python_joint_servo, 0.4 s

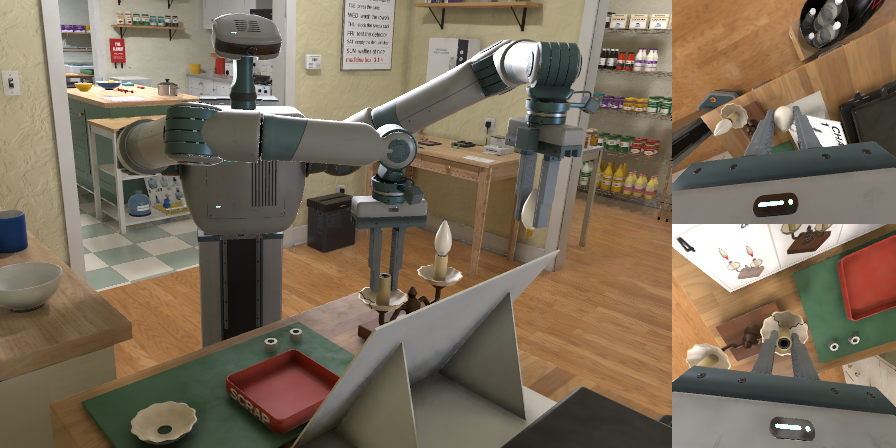R joints 105 -13 -95 72 -73 87 -96, 539 223 1037, 0 0 -100, 0 -100 0, 25. L joints -39 133 43 80 122 -91 121, 616 460 1184, 0 0 -100, 98 22 0, 34. Torso joints 686. Base. Camera 1479 -106 1473, -92 23 -31, 23 97 4
right.servo_j([1.839, -0.226, -1.657, 1.255, -1.280, 1.514, -1.678])
right.gripper.move(0.025)
left.servo_j([-0.687, 2.316, 0.749, 1.394, 2.123, -1.584, 2.120])
left.gripper.move(0.034)
torso.move(0.686)
base.move(0.000, 0.000, 0.000)

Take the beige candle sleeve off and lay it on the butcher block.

right.servo_j([1.851, -0.227, -1.648, 1.250, -1.270, 1.527, -1.681])
right.gripper.move(0.022)
left.servo_j([-0.685, 2.316, 0.749, 1.396, 2.123, -1.584, 2.121])
left.gripper.move(0.031)
